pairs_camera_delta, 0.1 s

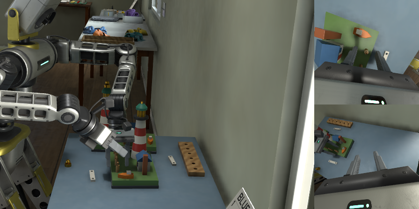R -110 125 1351, 56 55 62, 60 26 -76, 40. L -137 202 1670, 0 100 3, -97 1 -24, 53. Base. Camera 728, 6 -96 -28

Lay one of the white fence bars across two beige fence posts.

R: position x=-16 y=+12 z=+45 rotation rx=-0.5 ry=-8.5 rz=-1.3 | L: position x=-4 y=-35 z=+5 rotation rx=+0.3 ry=-4.3 rz=-1.2 grip=+7 | base forward=+0 left=+0 turn_left=+0.0
